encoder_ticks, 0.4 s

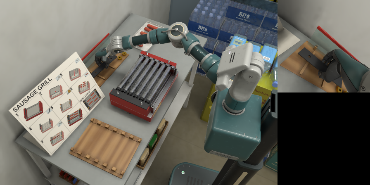R joints 95 42 -120 58 -96 38 -141, 731 -350 53, 0 0 -100, 98 -22 0, 29, tips 16 26 124, 21 70 125, 4 69 125, -12 67 121, -28 65 109. Torso joints 623. Base. Camera 215 621 1196, 18 -58 -79, -95 -30 1
3129,2530,681,2710,959,2476,442,29,16,26,124,21,70,125,4,69,125,-12,67,121,-28,65,109,623,0,0,2048

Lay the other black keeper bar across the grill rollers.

3280,2658,642,2964,776,2680,795,14,17,45,118,21,58,123,4,63,123,-13,64,121,-27,65,109,622,0,0,2048
